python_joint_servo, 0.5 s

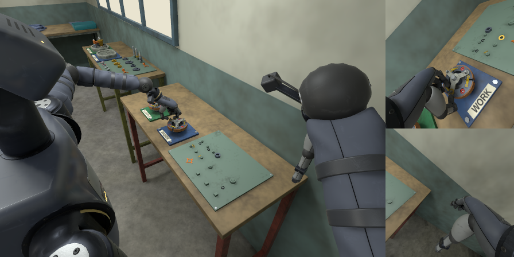R joints 100 60 -62 111 -101 98 -133, 505 -275 356, 0 0 -100, 100 0 0, 96, tips 15 -12 123, 21 106 124, 4 106 125, -13 107 122, -28 104 102. L joints 97 78 -114 95 95 -36 -8, 538 423 62, 0 0 -100, -93 37 0, 11, tips 18 -29 107, 18 -65 108, 6 -44 73, -10 -41 64, -22 -40 58. Torso joints 702. Base. Camera 131 -389 672, 45 67 -60, 83 -56 0
right.servo_j([1.742, 1.045, -1.086, 1.936, -1.763, 1.715, -2.324])
right.gripper.move(0.096)
right.move_thumb(0.015, -0.012, 0.123)
right.move_index(0.021, 0.106, 0.124)
right.move_middle(0.004, 0.106, 0.125)
right.move_ring(-0.013, 0.107, 0.122)
right.move_little(-0.028, 0.104, 0.102)
left.servo_j([1.693, 1.362, -1.985, 1.666, 1.652, -0.631, -0.131])
left.gripper.move(0.011)
left.move_thumb(0.018, -0.029, 0.107)
left.move_index(0.018, -0.065, 0.108)
left.move_middle(0.006, -0.044, 0.073)
left.move_ring(-0.010, -0.041, 0.064)
left.move_little(-0.022, -0.040, 0.058)
torso.move(0.702)
base.move(0.000, 0.000, 0.000)

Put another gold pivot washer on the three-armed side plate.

right.servo_j([1.740, 1.045, -1.087, 1.934, -1.763, 1.713, -2.327])
left.servo_j([1.743, 1.338, -1.947, 1.841, 1.357, -0.733, 0.324])
left.gripper.move(0.015)
left.move_thumb(0.017, -0.026, 0.107)
left.move_index(0.017, -0.068, 0.108)
left.move_ring(-0.010, -0.040, 0.065)
left.move_little(-0.022, -0.039, 0.059)
